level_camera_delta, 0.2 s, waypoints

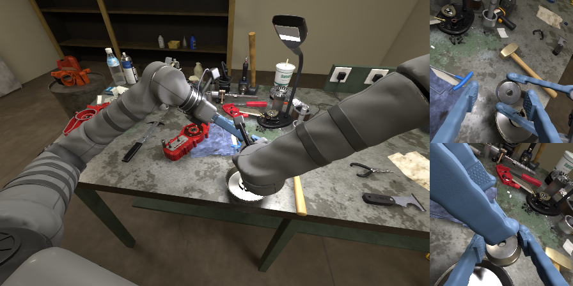R 103 407 428, 6 55 83, 83 -49 26, 50. L 61 353 444, 71 68 17, 40 -20 -90, 73. Camera 532, 0 68 73, 100 0 0

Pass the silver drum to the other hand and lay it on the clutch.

R500500500500500500490 L514520487
